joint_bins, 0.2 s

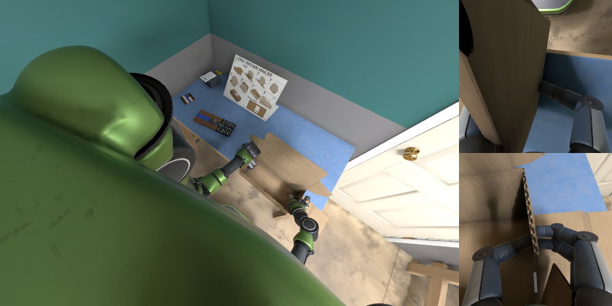R joints 2 -23 96 58 -49 44, 439 -169 878, 67 -4 -74, -5 -100 0, 0, tips 0 -7 127, 12 7 129, -12 8 131. L joints -8 -6 91 -22 -84 -82, 424 172 862, 5 -31 -95, 6 95 -31, 5, tips 0 11 126, 12 -11 129, -12 -12 130. Torso joints 794. Base. Camera 73 35 1779, 34 28 -90, 64 -77 0

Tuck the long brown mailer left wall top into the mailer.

128 128 128 128 128 128 0 128 128 128 128 128 128 128 128 128 128 127 132 128 125 127 4 128 128 128 128 128 128 128 128 128 128 128 128 128
